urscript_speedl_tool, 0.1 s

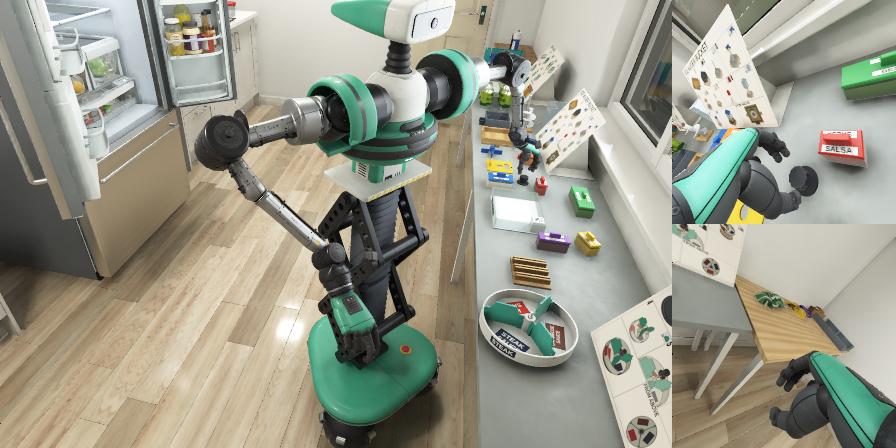R 80 807 662, 9 98 -15, 49 -18 -85, 29, tips 15 25 124, 23 69 125, 7 69 126, -10 40 66, -22 39 60. L 815 883 1672, 1 100 0, -89 1 -45, 48, tips 15 -15 125, 24 -78 125, 6 -78 125, -10 -40 66, -21 -39 60. Base. Camera 943, 1 58 82, 100 -2 0

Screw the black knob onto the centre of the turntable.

speedl(in_tool([0.000, 0.000, 0.000, 0.00, 0.00, 0.00]), a=5) # right
rq_move(177) # right
set_thumb([0.000, 0.000, 0.000]) # right
set_index([0.000, 0.000, 0.000]) # right
set_middle([0.000, 0.000, 0.000]) # right
set_ring([0.000, 0.000, 0.000]) # right
set_little([0.000, 0.000, 0.000]) # right
speedl(in_tool([0.011, 0.017, 0.070, 0.00, 0.00, 0.00]), a=5) # left
rq_move(127) # left
set_thumb([0.000, 0.000, 0.000]) # left
set_index([0.000, 0.000, 0.000]) # left
set_middle([0.000, 0.000, 0.000]) # left
set_ring([0.000, 0.000, 0.000]) # left
set_little([0.000, 0.000, 0.000]) # left
set_base([0.000, 0.000, 0.00])
